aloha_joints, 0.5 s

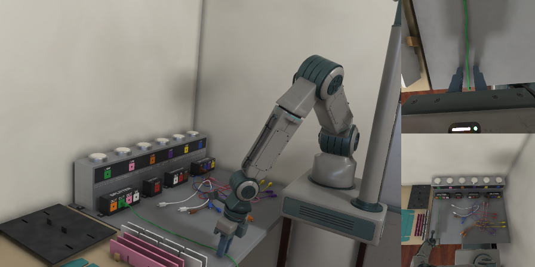R joints -90 51 -23 115 29 15 47, 252 422 19, 19 0 -98, 0 -100 -1, 20. Torso joints 586. Camera -154 1229 573, 53 -82 -22, -83 -55 8
[-1.564, 0.891, -0.405, 2.006, 0.506, 0.261, 0.826, 0.18, 0.586]

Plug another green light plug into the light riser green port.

[-1.557, 0.906, -0.395, 1.999, 0.510, 0.251, 0.824, 0.00, 0.586]
